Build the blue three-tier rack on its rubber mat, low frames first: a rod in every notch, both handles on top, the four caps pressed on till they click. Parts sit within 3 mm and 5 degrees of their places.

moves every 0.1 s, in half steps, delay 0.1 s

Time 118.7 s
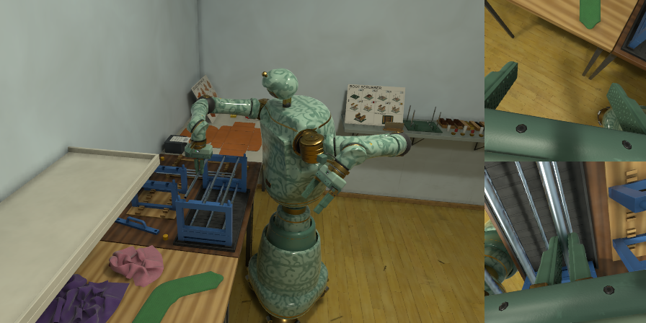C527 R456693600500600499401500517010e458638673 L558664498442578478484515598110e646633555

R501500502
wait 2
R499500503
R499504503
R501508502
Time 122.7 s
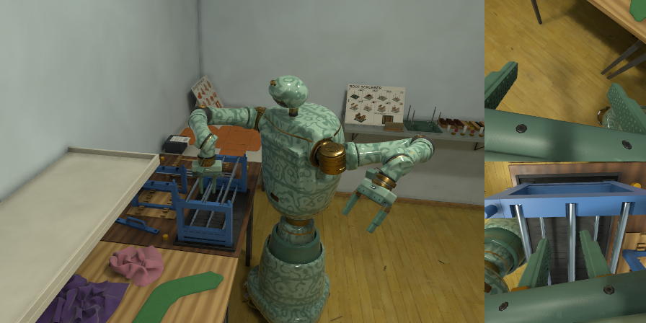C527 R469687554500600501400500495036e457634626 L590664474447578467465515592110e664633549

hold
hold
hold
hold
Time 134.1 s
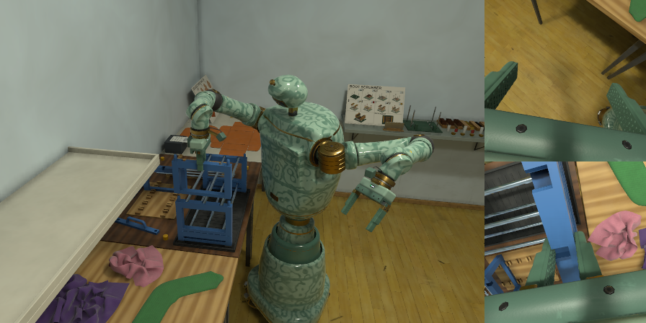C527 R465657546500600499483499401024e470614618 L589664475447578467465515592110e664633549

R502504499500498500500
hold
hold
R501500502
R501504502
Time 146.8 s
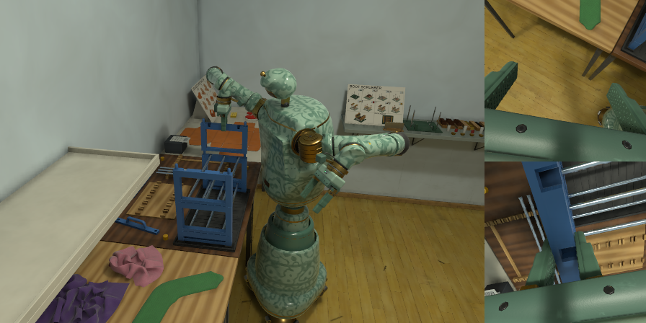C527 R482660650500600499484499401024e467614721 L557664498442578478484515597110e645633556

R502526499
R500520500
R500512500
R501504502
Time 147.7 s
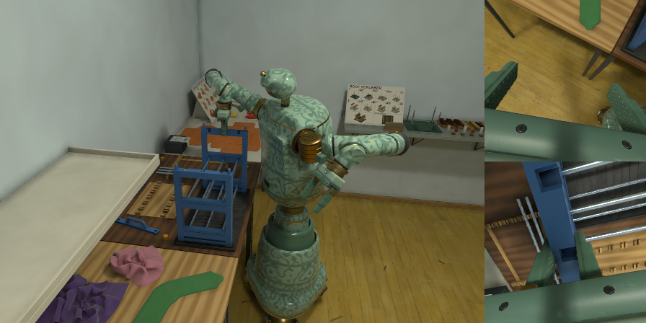C527 R482666650500600499484499401024e465617720 L557664498442578478484515597110e645633556

hold
hold
R502492499
R502480499
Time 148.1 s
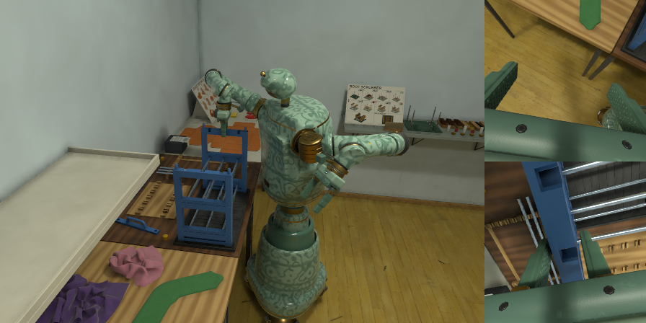C527 R482667650500600500484500401036e465617720 L557664498442578478484515597110e645633556

R498462501
R494444506
R484432513
R469426522
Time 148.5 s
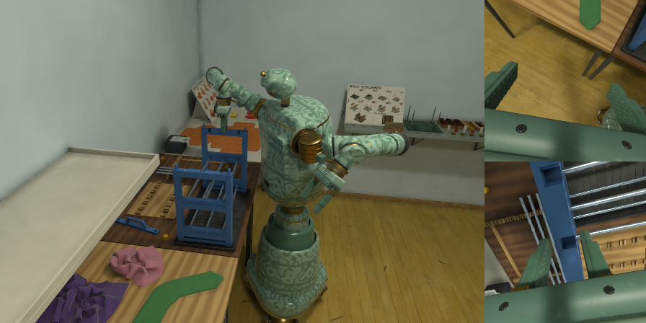C527 R481657650500600500484500401036e468612722 L557664498442578478484515597110e645633556

R450436534
R434454546
R424476553
R422500557
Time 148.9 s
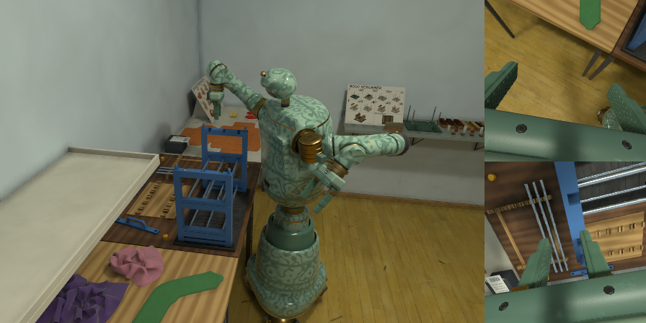C527 R472646657501600499484499401036e473610727 L557664498442578478484515597110e645633556

R424526553
R432550547
R444572540
R457588533
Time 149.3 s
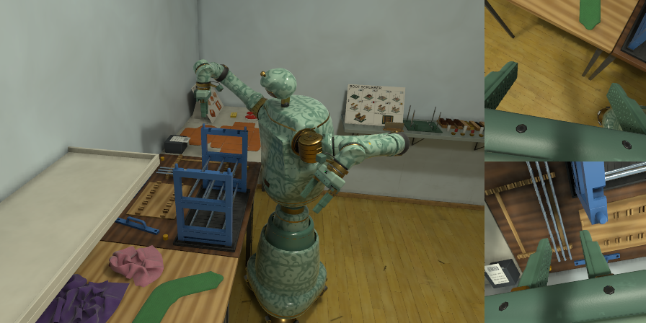C527 R456650668501600499484499401036e474615735 L557664498442578478484515597110e645633556

R464600527
R470604521
R477604517
R483604514
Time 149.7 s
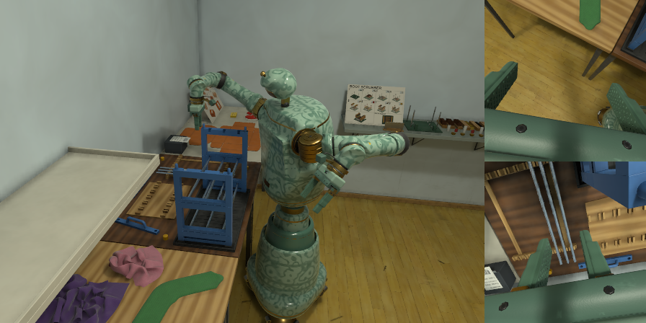C527 R447671674501600500484500401036e473626740 L557664499442578478484515597110e645633556

R486606512
R486608512
R487606510
R487606510
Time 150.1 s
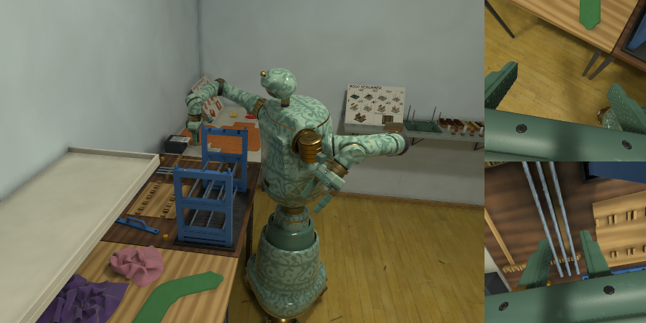C527 R444694676500600500484500401036e472636743 L557664499442578478484515597110e645633556

R487608510
R487608510e492536493
R489598509e492532493
R490588508e492530493
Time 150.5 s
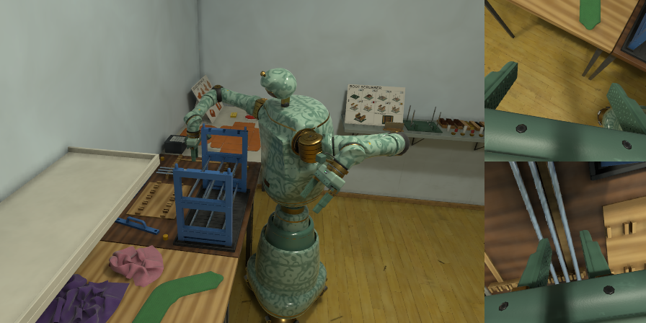C527 R441717678501600500484501401036e470645742 L557664499442578478484515597110e645633556

R493570504
R495546503
R499524503
R501508502
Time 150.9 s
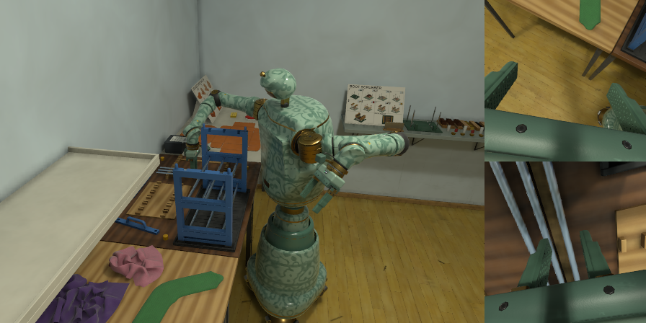C527 R439732680500600500484500401036e468651740 L557664498442578478484516597110e645633556

R500502500498500501500
hold
hold
R500498500500500500483
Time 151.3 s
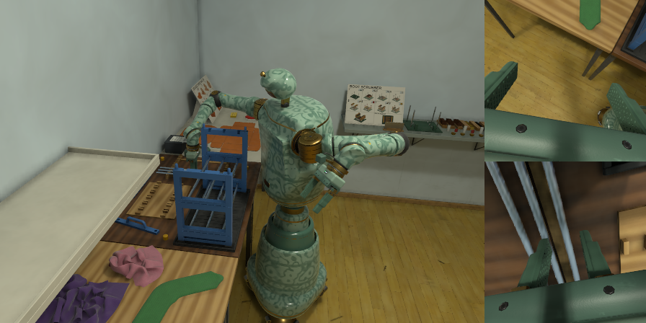C527 R439734680500600500484500401036e468651740 L557664498442578478484515597110e645633556

hold
hold
hold
R500504500
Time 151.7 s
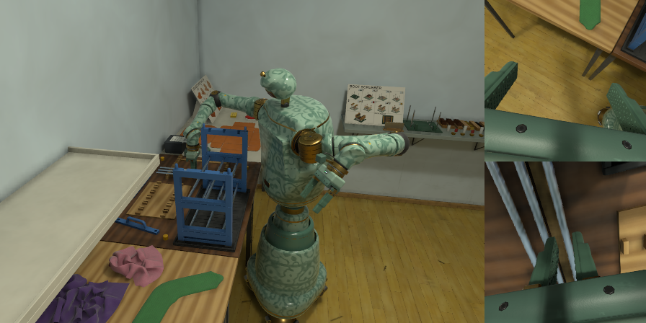C527 R439734680500600500484500401019e468651740 L557664498442578478484515597110e645633556

R500512500
R500522500
R500532500
R502534499
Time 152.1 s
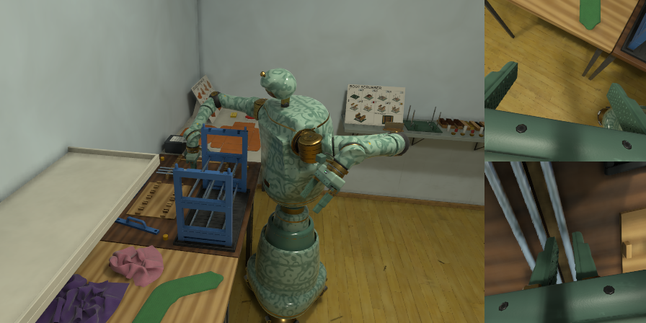C527 R439737680500600500484500401019e467652740 L557664498442578478484515597110e645633556

R502526499
R501514502
hold
R500500500
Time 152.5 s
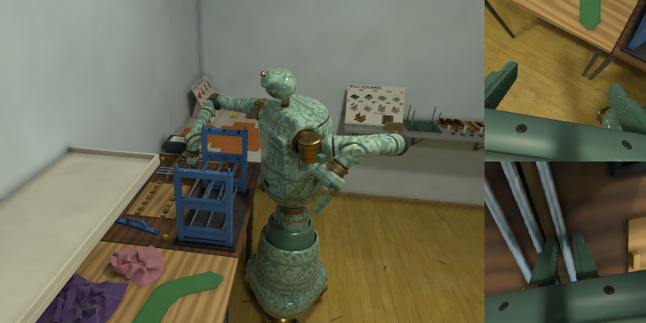C527 R439742680500600500484500401019e467655738 L557664498442578478484515597110e645633556

hold
R500500500
R500500500500500500481
hold
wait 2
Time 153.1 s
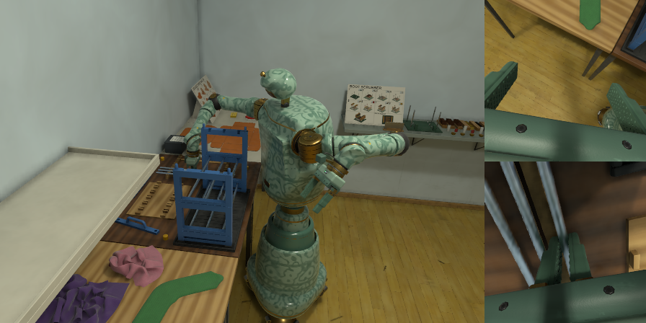C527 R439742680500600500484500401010e467655738 L557664498442578478484515597110e645633556

R501492502
R501480502
R502460499
R501438497
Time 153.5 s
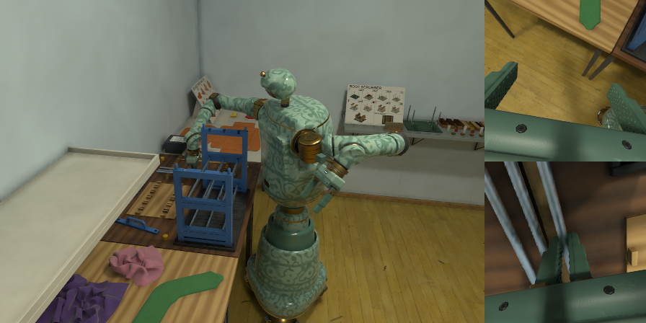C527 R439739680500600500484500401010e467654739 L557664498442578478484515597110e645633556

R503418496500502500500
R503402494500504500500
R505392493502504499500
R505388493502504499500
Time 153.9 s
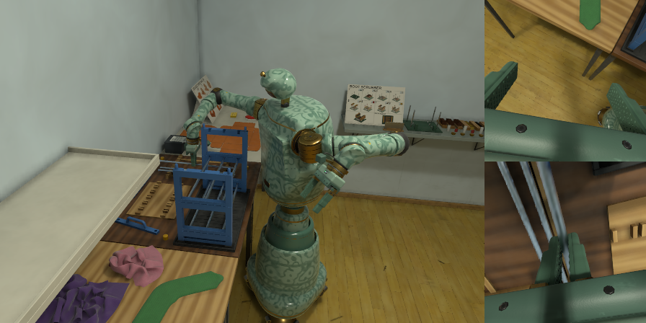C527 R439721679499600499482499402010e469648742 L557664499442578478484515597110e645633556

R506388490502506499500
R506390490502506499500
R506390490500504500500e505450493
R506388490500506500500
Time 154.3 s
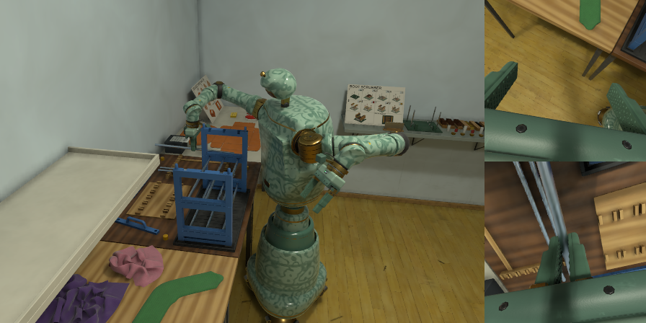C527 R441694676499600499478499402010e471637743 L557664498442578478484515597110e645633556

R508386489502506499500
R508390486502506499500
R506388485500506500500
R507390484500508500500
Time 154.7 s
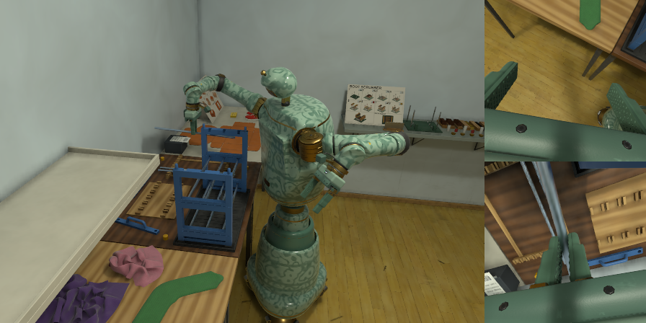C527 R442673674499600500474499403010e472629740 L557664498442578478484515597110e646633555

R513396479500512500500
R519404469502516499500
R525420459502522499500
R532440446500528500500
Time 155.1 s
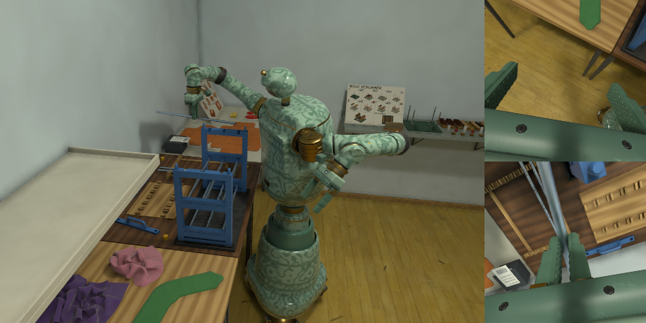C527 R446652669500600500465500406010e472617735 L557664499442578478484516597110e646633555

R539460437500534500500
R543478433500536500500
R545490429497538499500
R543498428497536499500e487490448
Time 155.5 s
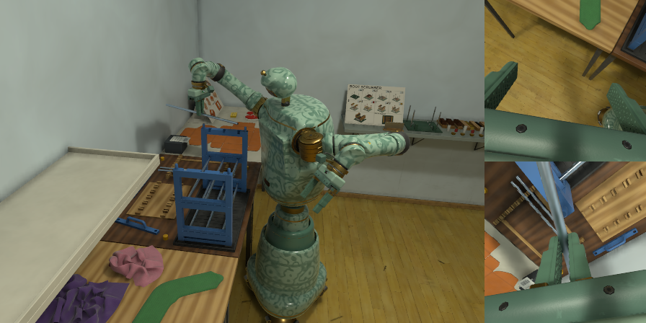C527 R454644655500600501442500418010e470610724 L557664498442578478484516597110e646632555

R543502428498538501500e485492440
R544504427500538500500e484494438
R545506429497538499500
R545510429497538499500
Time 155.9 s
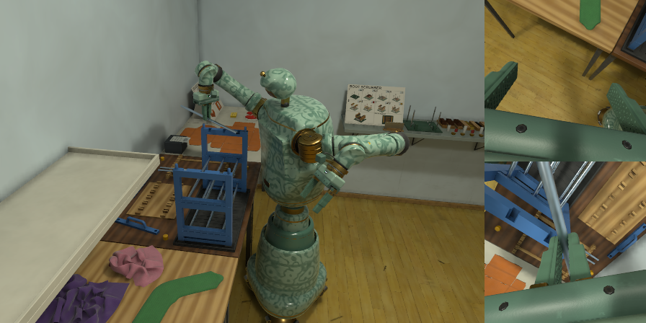C527 R463645640500600500422500438010e467608711 L557664498442578478484516597110e645633556

R544510430498536501500
R543510428500536500500
R544510427498538501500
R544510427497538499500
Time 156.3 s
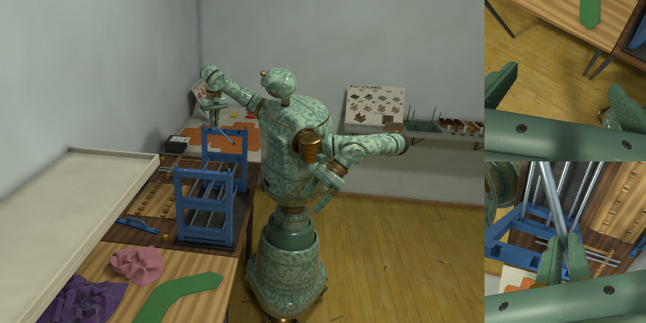C527 R474647623500600500406500465010e465608692 L557664498442578478484516597110e645633556

R543508428497538499500
R543508428498538501500
R543512428498538501500
R542518431498536501500
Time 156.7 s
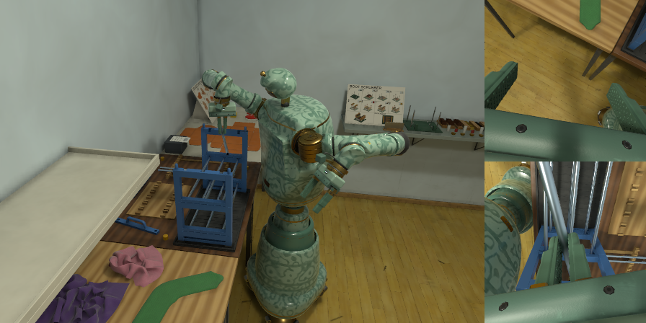C527 R482649609500600500401500490010e466608680 L557664498442578478484516597110e645633556

R539526437498532501500
R529532450497526499500
R522532465497518499500
R512528480500512500500
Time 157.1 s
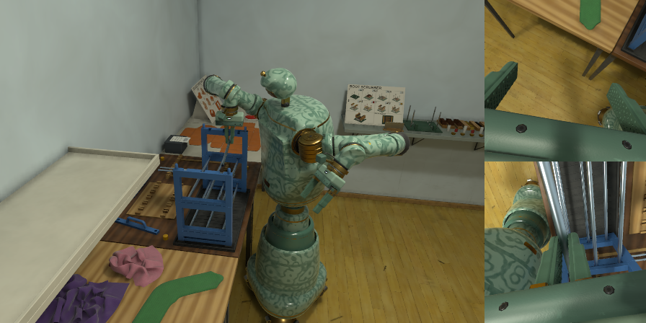C527 R490654597500600500401500512010e468611666 L557664498442578478484515597110e645633556

R506520490500506500500
hold
R501502502
hold
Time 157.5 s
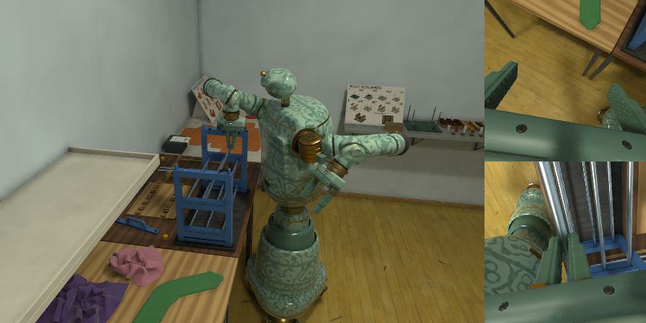C527 R491658595500600500401500516010e468614663 L557664498442578478484515597110e645633556

hold
R500500500
R500504500
R501508502
R501512502
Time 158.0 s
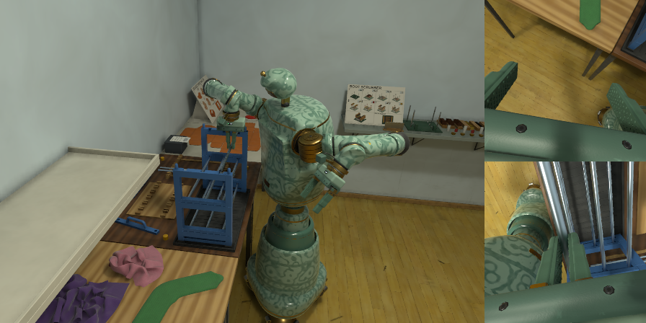C527 R491659595500600500401500516010e468615663 L557664498442578478484515597110e645633556

R501516502
R501518502
R499514503
R498510501
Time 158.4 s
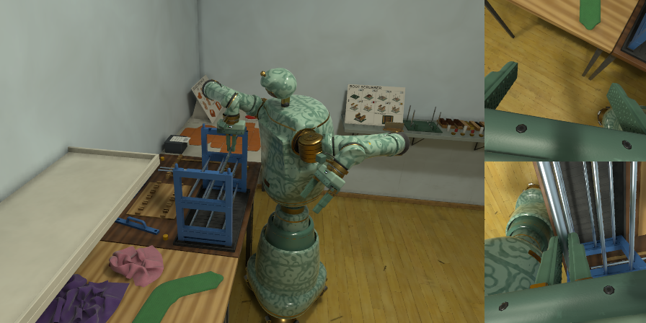C527 R491662595500600500401500516010e467616663 L557664498442578478484515597110e645633556

R500504500
hold
hold
R501500502500500500510
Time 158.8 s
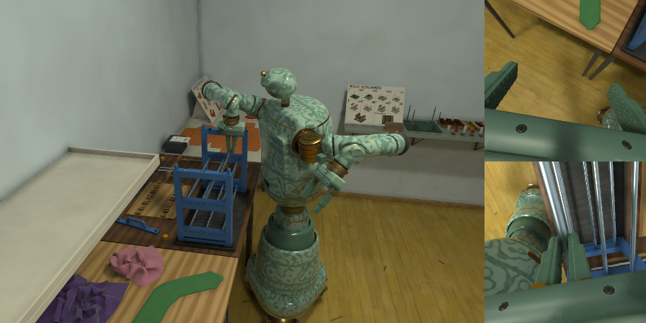C527 R491663595500600499401500516010e467617663 L557664498442578478484515597110e645633556

R501500502500500500509
hold
hold
R500492500
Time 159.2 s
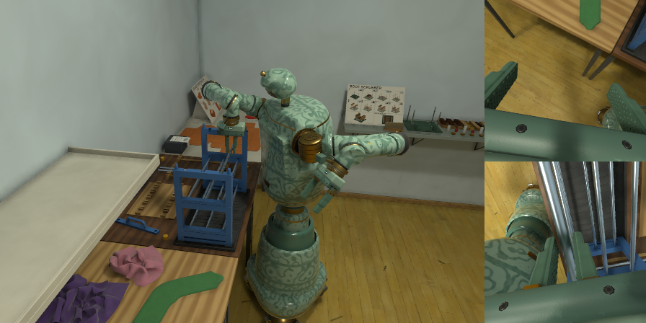C527 R491663595500600499401500516019e466617663 L557664498442578478484515597110e645633556

R500480500
R496466505500502500500
R485456515500508500500
R472456527500514500500
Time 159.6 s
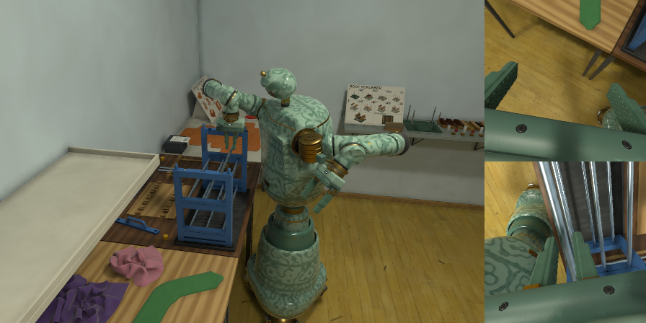C527 R490658596500600499402500517019e467615664 L557664498442578478484515597110e645633556

R456460540500522500500
R441470555500530500500
R433482565502534499500e480500568
R429488569503536501500e481506570
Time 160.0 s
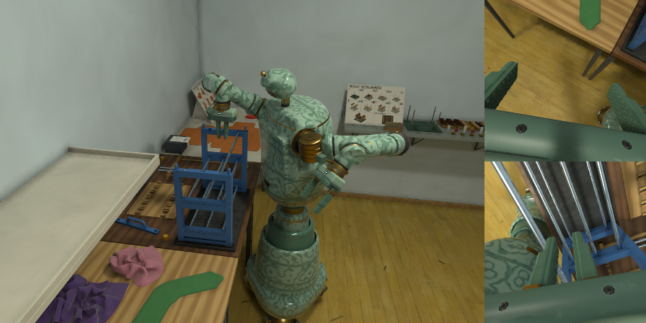C527 R480651605501600499406501535019e466611674 L557664498442578478484515597110e645633556

R429492574503540501500e484506575
R433494574501540502500
R438498573501538502500
R441502576502538499500
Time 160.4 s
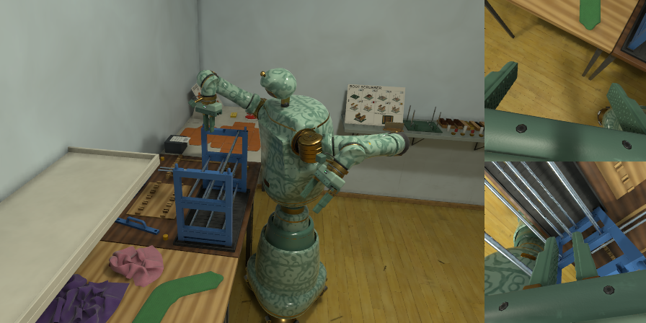C527 R465649621500600499420501560019e462612689 L557664498442578478484515597110e645633556

R444506577502538499500
R447508577501538502500
R454508578501538502500
R461510579503538501500
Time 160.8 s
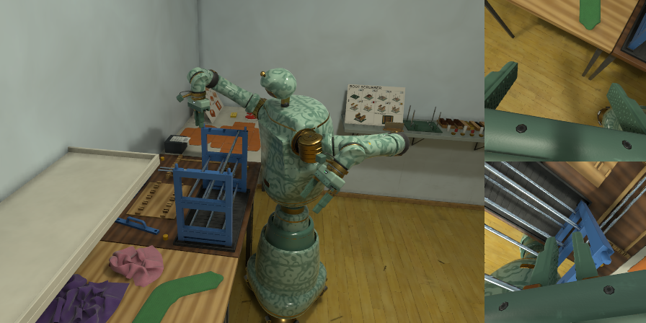C527 R453651637500600499440501580019e462614705 L557664498442578478484515597110e645633556

R466512578502538499500
R469520577500536500500
R475534571501534502500
R482552563503530501500
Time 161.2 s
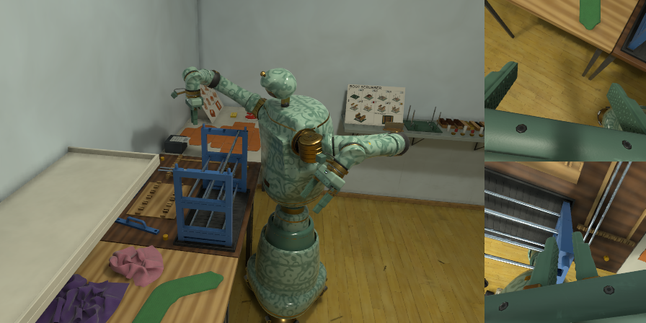C527 R446654654500600499464501593019e464618720 L557664498442578478484515597110e645633556

R486572553503526501500
R489588547500520500500
R492598543500518500500
R493602541500518500500
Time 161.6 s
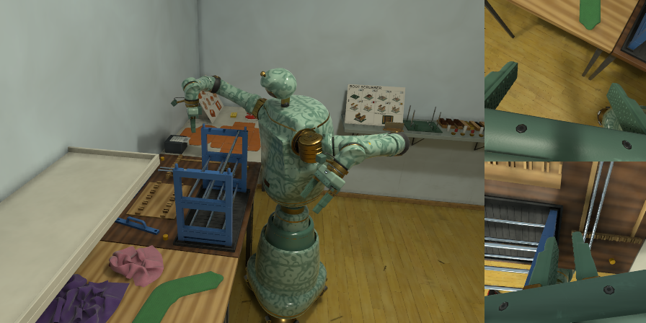C527 R442674666500600500483500599019e466632733 L557664498442578478484515597110e645633556

R496602539500518500500
R496604539500518500500
R496604539500516500500
R496602539501516502500
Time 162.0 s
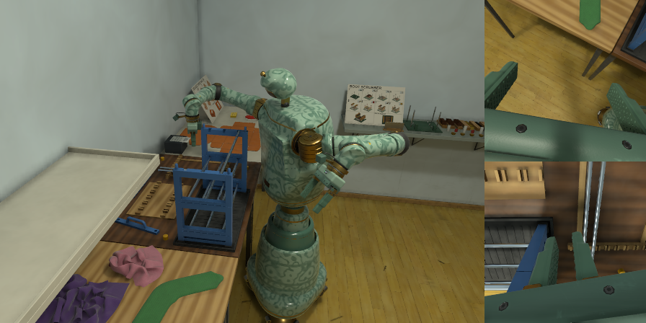C527 R441694673500600500495500600019e468641739 L557664498442578478484515597110e645633556

R498602538501516502500
R498602538498518501500
R498602538498516501500
R498596533500514500500
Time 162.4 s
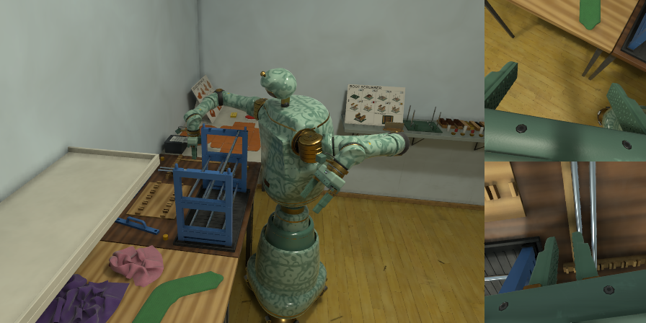C527 R440716681500600500508500600019e472651745 L557664498442578478484515597110e645633556

R498586526500512500500
R498574517498508501500
R499560510499504503500
R500546504501502502500e497512495
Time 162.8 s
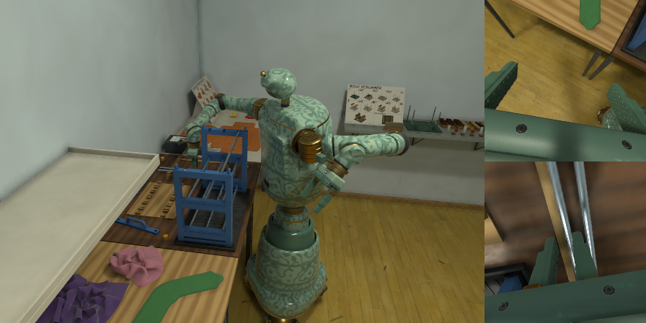C527 R440734687500600500515500599019e474657747 L557664498442578478484515597110e645633556

R501536502e494506494
R500526500
R500516500
R500508500
